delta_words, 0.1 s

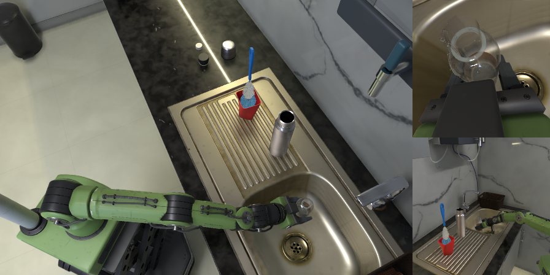R 262 1112 326, 77 59 25, 28 5 -96, 59. Camera 1905, -6 87 49, 100 7 0

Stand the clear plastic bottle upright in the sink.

R down 14 near 1 tipaway 0 close 1
